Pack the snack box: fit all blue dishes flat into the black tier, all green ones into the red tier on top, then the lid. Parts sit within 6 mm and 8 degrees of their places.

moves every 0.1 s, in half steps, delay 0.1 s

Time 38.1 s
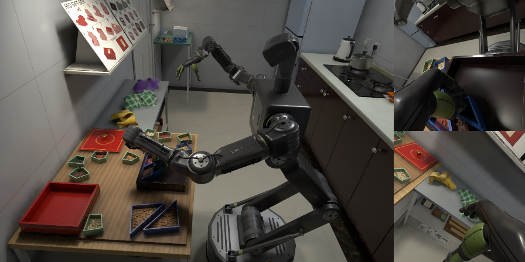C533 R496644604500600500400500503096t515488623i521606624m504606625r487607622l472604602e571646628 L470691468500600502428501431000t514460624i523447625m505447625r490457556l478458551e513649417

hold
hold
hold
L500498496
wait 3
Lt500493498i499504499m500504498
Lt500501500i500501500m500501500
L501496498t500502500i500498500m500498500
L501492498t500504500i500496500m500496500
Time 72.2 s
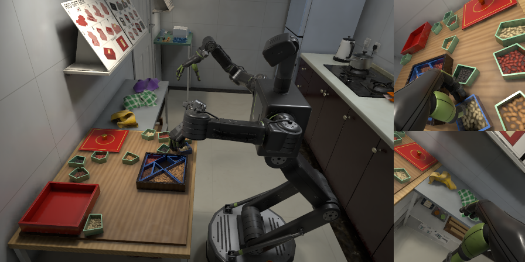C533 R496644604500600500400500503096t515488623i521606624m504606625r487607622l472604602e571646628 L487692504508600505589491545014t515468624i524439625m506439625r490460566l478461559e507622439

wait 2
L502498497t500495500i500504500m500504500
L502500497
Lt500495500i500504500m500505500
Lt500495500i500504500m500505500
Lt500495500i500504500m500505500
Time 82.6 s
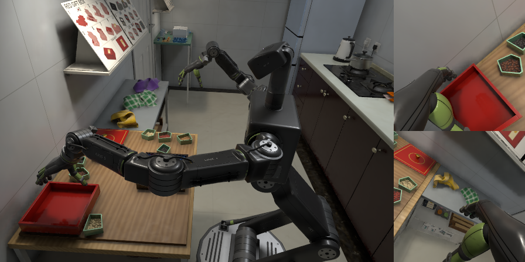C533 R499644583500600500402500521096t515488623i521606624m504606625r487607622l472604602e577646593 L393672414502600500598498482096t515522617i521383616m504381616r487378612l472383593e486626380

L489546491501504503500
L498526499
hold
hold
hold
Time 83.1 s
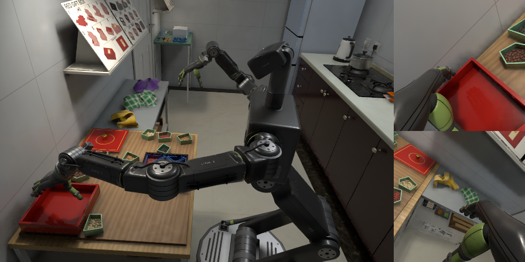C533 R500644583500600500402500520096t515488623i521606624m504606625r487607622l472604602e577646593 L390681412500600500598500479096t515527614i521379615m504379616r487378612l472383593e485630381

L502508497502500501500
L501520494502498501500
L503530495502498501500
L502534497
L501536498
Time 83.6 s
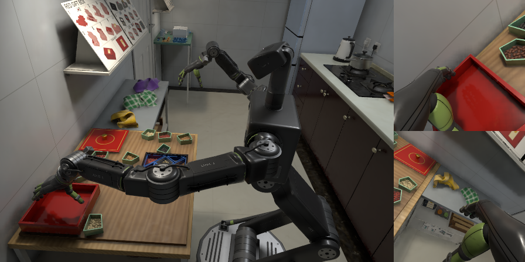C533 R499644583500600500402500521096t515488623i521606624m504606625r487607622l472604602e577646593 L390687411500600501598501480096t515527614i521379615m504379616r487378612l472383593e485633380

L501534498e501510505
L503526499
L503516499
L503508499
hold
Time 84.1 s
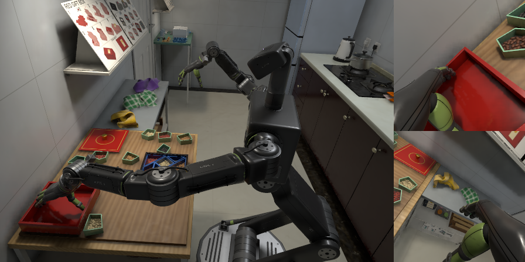C533 R499644583500600500402500520096t515488623i521606624m504606625r487607622l472604602e577646593 L390694411500600501598501480096t515527614i521379615m504379616r487378612l472383593e485636381

hold
L502500501t500504498i500494495m500494495r500494495l498494493
L502504501t500509492i500491492m500491492r500492493
L501502498r500492493
hold
Lt500505495m500495498l499496496
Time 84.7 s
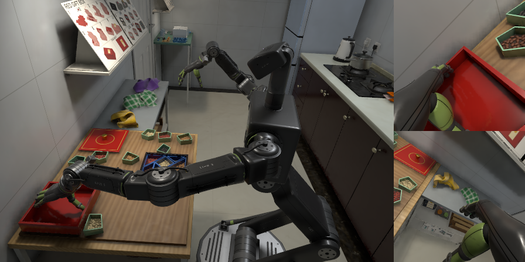C533 R499644583500600500402500520096t515488623i521606624m504606625r487607622l472604602e577646593 L390695411499600501598501480096t514532610i521371607m504373610r488371606l471380589e485636382

Lt501506494m499495497
Lt501507493m499495497r500497498l499496495
Lt501508493m499494496
Lt501509493
L503492499t502510492m499493496r500496498
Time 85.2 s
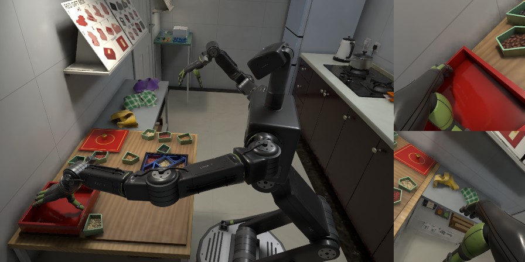C533 R499644583500600500402500520096t515488623i521606624m504606625r487607622l472604602e577646594 L390695411499600501598501480096t514532609i521370607m504373610r488371605l469375583e485636381

L503470499t502511492
L503444499t502511491m499492495r500495497
L503428499t502512490
L508428502t502513489m499491495
L531442515t502514488m499491494r500495496
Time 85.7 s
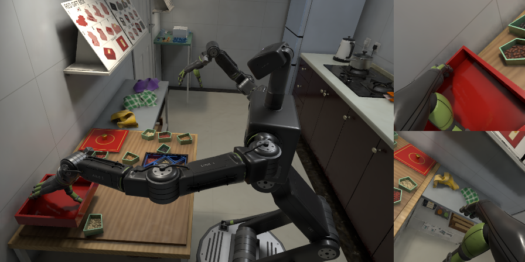C533 R499644583500600500402500520096t515488623i521606624m504606625r487607622l472604602e577646594 L391682411499600501598501480096t514532610i521370607m504372610r488371606l469375583e486630379

L559462529t503515487m499490494r500494496
L579482538t503515486r500494495e528472447
L587492545t503516485m498489493
L588498548t503517485r499493495
L588498548t503517484r499493495
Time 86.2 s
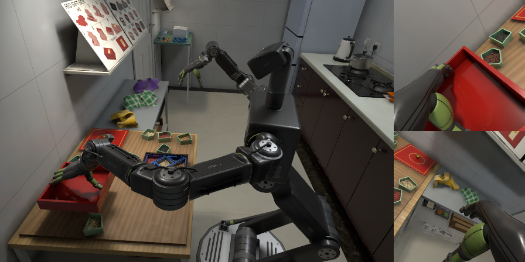C533 R500644583500600500402500521096t515488623i521606624m504606625r487607622l472604602e577646594 L410677423499600501598501480096t515532609i521370607m505372610r488371606l469375583e492624367

L589498546t503518483m498488492r499492494
L589498546t504518482
L588498548t504519481m498487491
L588496548t503520480r499491493e501486503
L588496548m498486490
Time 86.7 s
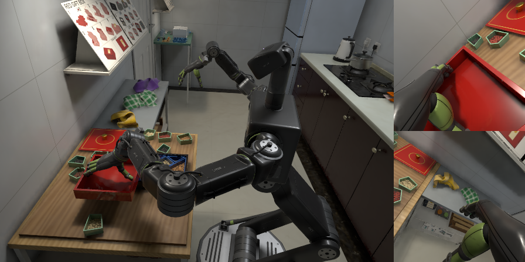C533 R499644583500600500402500521096t515488623i521606624m504606625r487607622l472604602e577646593 L434677436499600501598501480096t515532609i521370607m504372610r488371606l469375583e495622363

L588498548t503521479r499490493
L590498549498502499500
L587498545t504521478m498485489r499490492
L583496545t505522478
L577498542499500497500t505522477r499489492
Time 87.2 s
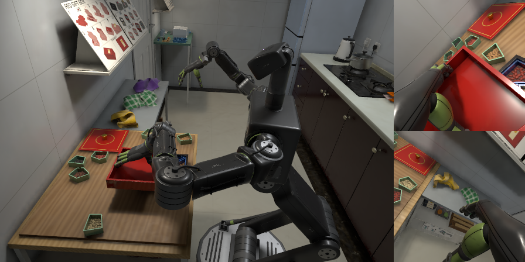C533 R499644583500600500402500521096t515488623i521606624m504606625r487607622l472604602e577646593 L458677450499600501598501479096t514532609i521370607m504372610r488371605l469375583e492621368

L558504531m498484488r499489492
L537506519t506523476r499489491e488494521
L519504506r499488491
Lm497484488
L502498497t506524475m497483487
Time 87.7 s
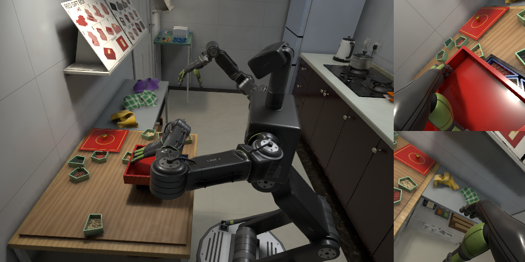C533 R499644583500600500402500520096t515488623i521606624m504606625r487607622l472604602e577646593 L467679455500600500598500479096t514532610i521370607m504371609r488371606l469375583e489620373

Lt507524475r499488490
L502496501
L507496508499500502500m497483487r499487490
L515498518498500503500r499487489
L522498526496500502500t507524474m497482486
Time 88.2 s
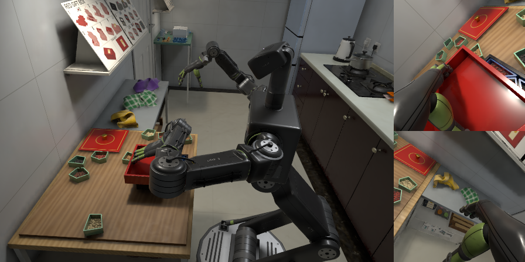C533 R499644583500600500402500520096t515488623i521606624m504606625r487607622l472604602e577646593 L468679457499600499598501479096t515531610i521370607m504371609r488370605l469375583e488620376

L524500530495498504500
L523506529t508525474
L520512525498500503500r499487489
L513514514m497482486
L505514503t507525473r498486488
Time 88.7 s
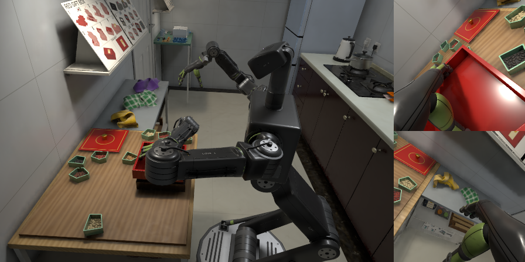C533 R500644583500600500402500521096t515488623i521606624m504606625r487607622l472604602e577646593 L473682464497600496598503480096t516531611i521370607m504371609r488370605l469375583e484621387

L502510497500500500500
L502506497m497482486
L503502499e500494504
L503498502t507525472
L507496504
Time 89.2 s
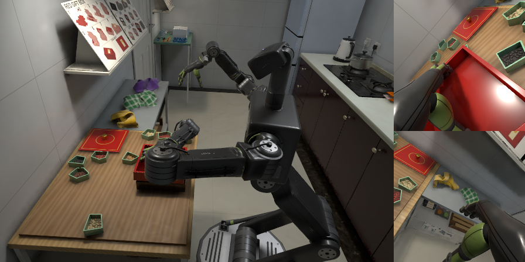C533 R500644583500600500402500520096t515488623i521606624m504606625r487607622l472604602e577646593 L474684465497600496598502480096t516531611i521370607m504370609r488370605l469375583e484622388

L509496505m496481485r498485487
L508498502
L508498502
L506500501502500497500t507526471
L504502500
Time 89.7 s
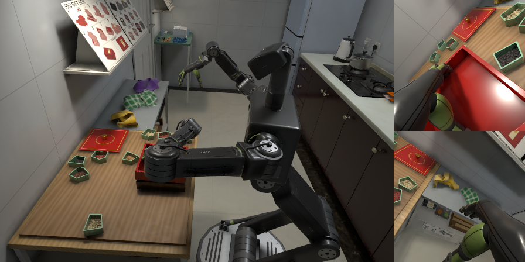C533 R499644583500600500402500520096t515488623i521606624m504606625r487607622l472604602e577646593 L475685466498600497598502480096t514530611i521370607m504370609r487369605l469375583e483622389

L501504498504500498500
L501504498t509526471m497482486
hold
L503500499500500500500t510526471m498482486r499485487
Lt510526470
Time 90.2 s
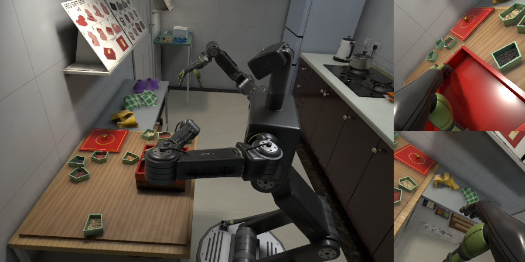C533 R499644583500600500402500520096t515488623i521606624m504606625r487607622l472604602e577646593 L475686466500600498598500480096t514531611i521370607m503370609r487370605l469375583e483623388

Lr500485487
Lt506515488i500505504m499495498r500496499l501504505
L503496499t502505499i500505505m500502503r500502503
Lt501502500m500504504r500505504
L503496499t501500500i500503503m501505503r501505504l501502503
L504494498t501496502
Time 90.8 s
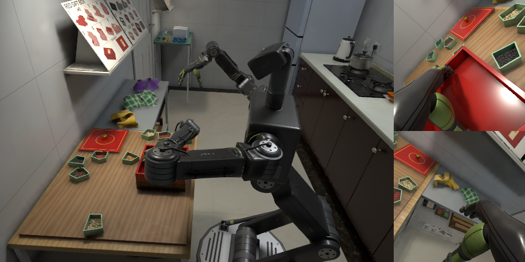C533 R500644583500600500402500521096t515488623i521606624m504606625r487607622l472604602e577646593 L475685466500600498598500480096t514532611i521375611m503373612r487373608l470379588e483623388

L502476497t501486507i499509504m500506502r500502502
L499454497t501476511i499514506m500509503
L499434497r500501500
L501424498t500511495i501493498m500497500e508456498
L501434498i501489495e508458498
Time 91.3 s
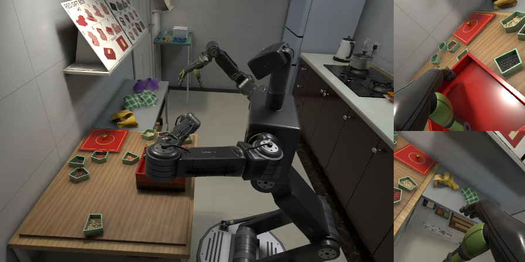C533 R500644583500600500402500521096t515488623i521606624m504606625r487607622l472604602e577646593 L475674466499600498598500480096t516509622i520389618m504383616r487376611l471381591e485616387

L501452498m500494498
L500474496i500497498
hold
L501498498
hold
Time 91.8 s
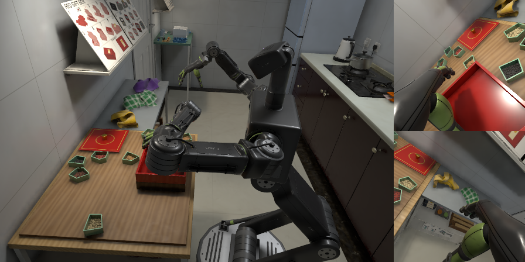C533 R500644583500600500402500520096t515488623i521606624m504606625r487607622l472604602e577646593 L475666466499600498598500480096t515530613i521377613m504377614r488376610l471381591e486612386

L504494498
L503476495
L503454486
L510444455
L517444422
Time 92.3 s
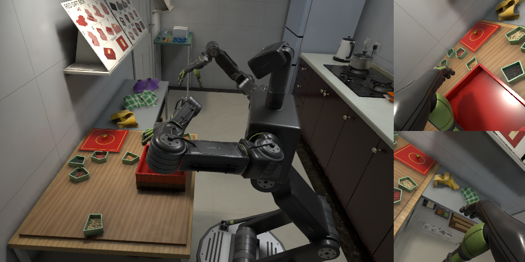C533 R499644583500600499402500520096t515488623i521606624m504606625r487607622l472604602e577646593 L476658462499600499598501480096t515530613i521377613m504377614r488376610l471381591e488609381

L520442401
L521436395501500498500e567490395
L523436396e575496397
L523434396
L521434395
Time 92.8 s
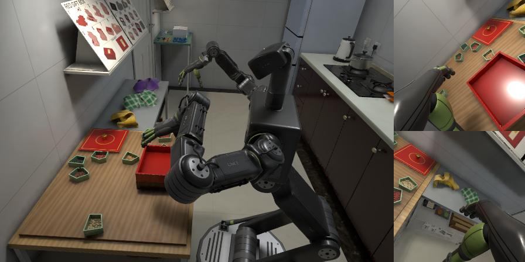C533 R500644583500600499402500520096t515488623i521606624m504606625r487607622l472604602e577646593 L482641434499600500598501480096t515530613i521377613m504376614r488376610l471381591e507608354

L522436393
L522434393501500498500
L521434395
L519440402499502497500
L516448415
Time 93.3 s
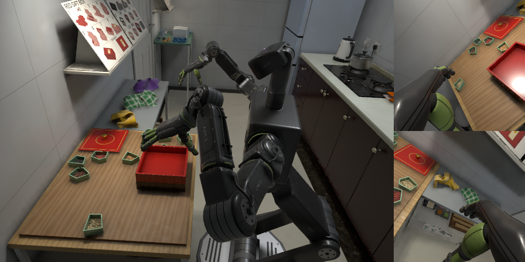C533 R500644583500600500402500520096t515488623i521606624m504606625r487607622l472604602e577646593 L488624406499600501598501479096t515530613i521377613m504376614r488376610l471381591e527616338

L512458435
L509472457
L505486480
hold
hold
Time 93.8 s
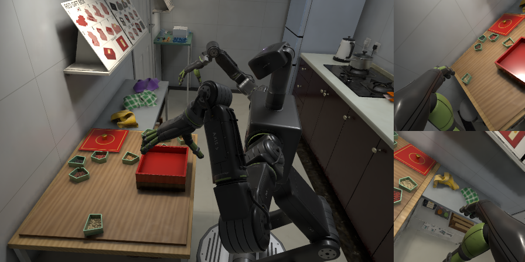C533 R500644583500600500402500521096t515488623i521606624m504606625r487607622l472604602e577646593 L490617395500600500598500479096t515530613i521377613m504376614r488376610l471381591e531619335

hold
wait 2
L498498499
hold
L500500500
hold
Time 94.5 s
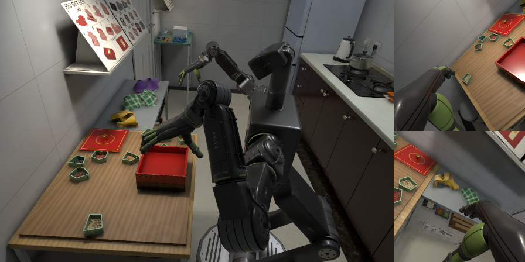C533 R500644583500600500402500520096t515488623i521606624m504606625r487607622l472604602e577646593 L490617395500600500598500479096t515530613i521377613m504376614r488376610l471381591e531618335

L500500500
hold
B500504505
B499514519
B497527537
B496536549
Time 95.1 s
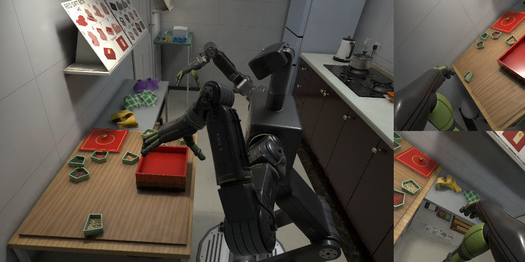C533 R492645573500600499401500515096t515488623i521606624m504606625r487607622l472604602e568646587 L493617386500600499599500484096t515530613i521377613m504376614r488376610l471381591e538619327

B496537549
B497530539
B498517522
hold
hold
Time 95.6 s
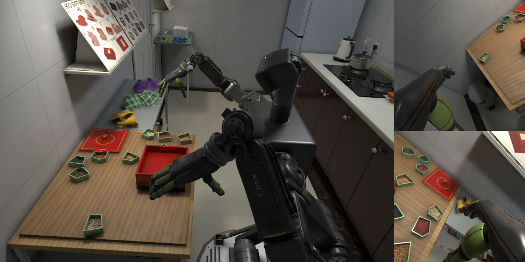C533 R478643546500600500400500503096t515488623i521606624m504606625r487607622l472604602e553646572 L502618360500600501600500496096t515530613i521377613m504376614r488376610l471381591e552618310

hold
hold
hold
hold
hold
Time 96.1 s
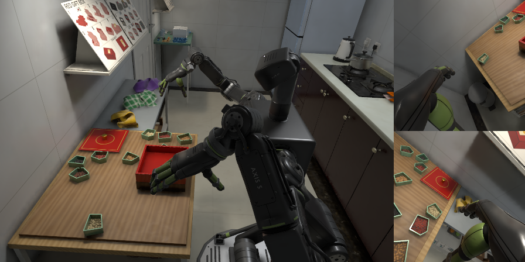C533 R479644548500600500400500503096t515488623i521606624m504606625r487607622l472604602e553646572 L502618362500600500600500496096t515530613i521377613m504376614r488376610l471381591e553619310

hold
hold
hold
hold
Ri501500500r500489501l500498501
Ri502500500m501500500r500458494l502476507
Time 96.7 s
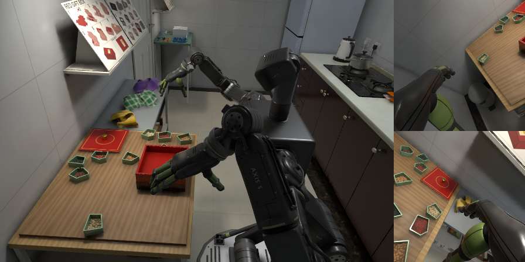C533 R479644548500600500400500503096t515488623i521606624m504606625r487606622l472604602e553646572 L502618362500600500600500496096t515530613i521377613m504376614r488376610l471381591e553618310

Rm502500500r502436467l506446496
Ri502500500m502500500r503448447l507438468
Rr502477454l504461454
Rr501497476l502488463
Rr500500493l500501483
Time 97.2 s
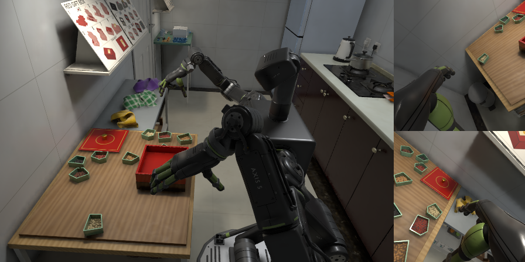C533 R479644548500600500400500503096t515488623i524605624m506606625r490540571l478538570e553646572 L502618362500600500600500496096t515530613i521377613m504376614r488376610l471381591e553618310

Rt500501500i500499500m500499500r500500497
R494496494500514500500t500512501i500485501m500488500e491488500
R485490489499536497500l501500499e476478498
R477490484500554496500t500514501i500487500m500488500e458470492
R470494480500566496500t500512500i500489500m500488500e443466486
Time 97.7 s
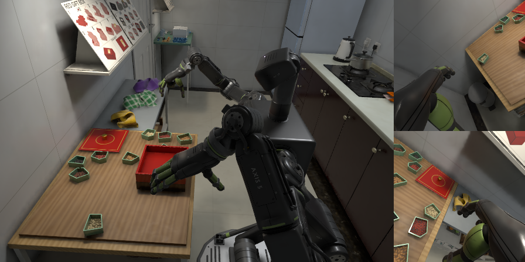C533 R477643547502600499402502521080t515499624i524591625m506596625r490540566l479539560e548642571 L502617362500600500600500496096t515530613i521377613m504376614r488376610l471381591e553618310

R471500481499566497500t500513500i500488500m500488500e444470484
R475504483497558498500t500513500i500488500m500488500e453474485
R478510485497554498500t500512500i500488500m500488500e462458485
R477536487499554497500t500510500i500488500m500488500e474460490
R477568487499554497500t500509500i500488500m500488500e476478489
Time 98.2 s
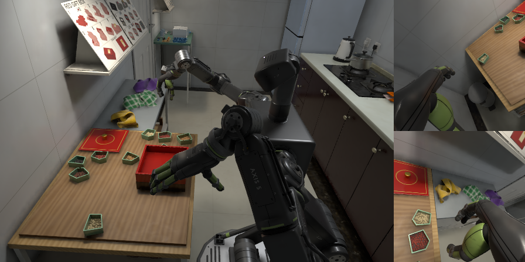C533 R469644542503600496430505571044t515517624i524574625m506577625r490540566l479539560e536632567 L502617362500600500600500496096t515530613i521377613m504376614r488376610l471381591e553618310

R481588489498546499500t500509500i500489500m500488500e485494494
R486592492497532501500t500510500i500494500m500489500e497494501
R493590496498520499500t500509500i500496500m500494500e500506500
R499586497498512499500t500504500m500497500
R499584497500506500500t500500499
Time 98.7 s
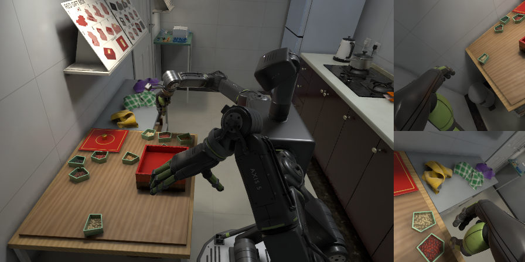C533 R465669539504600493457508590016t515531625i524562626m506562626r490540566l479539560e534633566 L502618362500600500600500496096t515530613i521377613m504376614r488376610l471381591e553618310

R500578500500504500500t500506498i499496499m500496498r500500499l500500499
R500566500t500502500i499500500m500499500
R500548500i500501500
R501526498
Rr500500501
